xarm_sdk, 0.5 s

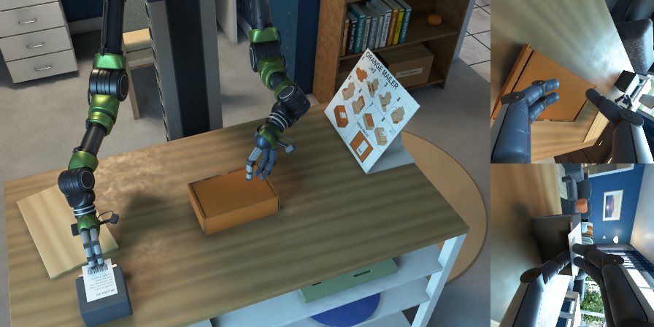R 787 -480 76, 98 1 -21, 21 1 98, 0, tips 0 -8 146, 12 8 147, -12 8 148. L 701 1 161, 28 -45 -85, 45 -72 53, 40, tips 0 29 146, 12 -28 147, -12 -28 147. Base. Camera 1705 -360 1241, -68 22 -70, 33 94 -2
right.set_servo_cartesian([787.5, -479.8, 75.7, 102.3, 0.1, 90.9])
right.set_gripper_position(0)
right.move_thumb(0.0, -8.1, 146.4)
right.move_index(11.5, 8.4, 147.3)
right.move_middle(-11.5, 8.1, 147.8)
left.set_servo_cartesian([701.5, 0.8, 161.0, 147.8, 0.1, 32.0])
left.set_gripper_position(269)
left.move_thumb(0.0, 28.9, 145.6)
left.move_index(11.5, -28.1, 146.6)
left.move_middle(-11.5, -28.1, 146.6)
base.move(0.0, 0.0, 0.0)

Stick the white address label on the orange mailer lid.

right.set_servo_cartesian([788.0, -479.8, 75.4, 102.3, 0.1, 90.9])
right.set_gripper_position(3)
right.move_thumb(0.0, 8.8, 136.6)
right.move_index(11.5, -3.9, 140.6)
right.move_middle(-11.5, -4.8, 140.4)
left.set_servo_cartesian([701.7, 0.9, 160.8, 147.8, 0.1, 32.0])
left.move_thumb(0.0, 29.2, 145.6)
left.move_index(11.5, -27.9, 146.6)
left.move_middle(-11.5, -27.9, 146.6)
